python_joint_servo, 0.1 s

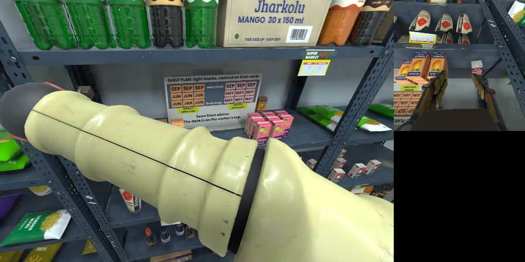R joints -53 -11 18 82 -41 63 -121, 502 360 114, 74 3 -67, -6 100 -2, 68. Torso joints 34. Base. Head -10 32. Camera 62 179 397, 83 -15 -53, -17 -98 0
arm.servo_j([-0.925, -0.190, 0.307, 1.433, -0.707, 1.097, -2.112])
arm.gripper.move(0.068)
torso.move(0.034)
base.move(0.000, 0.000, 0.000)
head.move(-0.174, 0.559)

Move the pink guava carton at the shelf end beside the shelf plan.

arm.servo_j([-0.888, -0.119, 0.288, 1.377, -0.601, 1.072, -2.228])
head.move(-0.176, 0.561)
